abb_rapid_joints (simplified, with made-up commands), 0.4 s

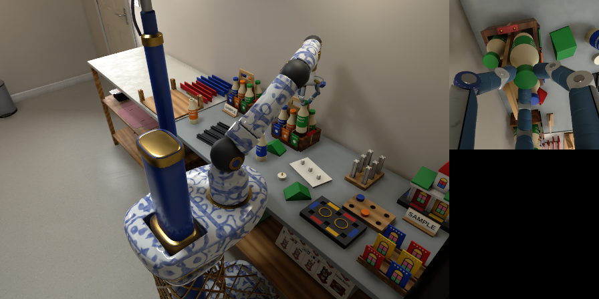R joints 8 51 49 60 -36 84 -106, 617 149 245, -2 -1 -100, -76 65 1, 22, tips 0 -18 145, 19 10 146, -15 10 145. Torso joints 594. Base. Camera -424 -647 947, 47 64 -60, 79 -61 -4
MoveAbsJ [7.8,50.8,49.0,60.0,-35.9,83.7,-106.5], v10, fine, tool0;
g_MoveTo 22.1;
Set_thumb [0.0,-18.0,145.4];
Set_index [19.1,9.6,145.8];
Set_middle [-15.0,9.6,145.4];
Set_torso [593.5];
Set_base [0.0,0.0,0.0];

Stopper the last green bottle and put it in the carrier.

MoveAbsJ [7.5,51.5,48.6,60.2,-36.2,83.2,-106.6], v30, fine, tool0;
g_MoveTo 7.1;
Set_thumb [0.0,2.0,134.4];
Set_index [-7.6,-5.3,129.2];
Set_middle [9.0,-4.5,129.3];
Set_base [0.0,0.1,0.0];
